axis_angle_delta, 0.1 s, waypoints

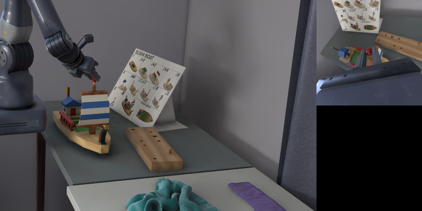R 329 -66 264, 68 43 -60, 54 -84 1, 19. Base. Camera -253 -1737 689, 43 86 -28, 90 -43 8

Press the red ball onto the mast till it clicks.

position: 0.0 0.0 -0.7; rotation: -0.98 0.08 -0.17 0.1; gripper: 0.0
base: 0.1 0.1 0.0
